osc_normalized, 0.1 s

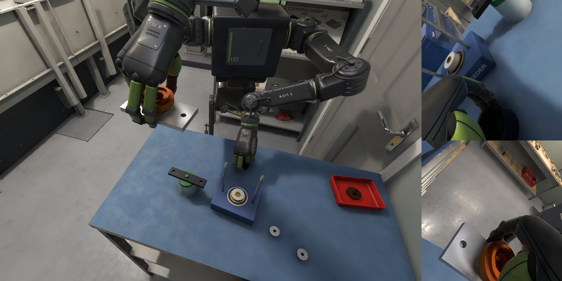R 620 -242 409, -7 -15 -99, 92 -39 -1, 53, tips 15 12 124, 24 80 125, 6 80 125, -10 43 56, -22 42 51. L 448 -21 21, 7 18 -98, -92 39 0, 52, tips 15 -11 124, 24 -78 125, 7 -78 125, -10 -41 59, -21 -40 53. Base. Camera 908 -154 639, -67 2 -74, 0 100 2

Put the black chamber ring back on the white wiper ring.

[0.000, 0.000, 0.000, 0.000, 0.000, 0.000, 0.20, 0.000, 0.000, 0.000, 0.000, 0.000, 0.000, 0.000, 0.000, 0.000, 0.000, 0.000, 0.000, 0.000, 0.000, 0.000, 0.018, 0.003, 0.063, 0.000, 0.000, 0.000, 0.23, 0.000, 0.000, 0.000, 0.000, 0.000, 0.000, 0.000, 0.000, 0.000, 0.000, 0.000, 0.000, 0.000, 0.000, 0.000, 0.000, 0.000, 0.000]
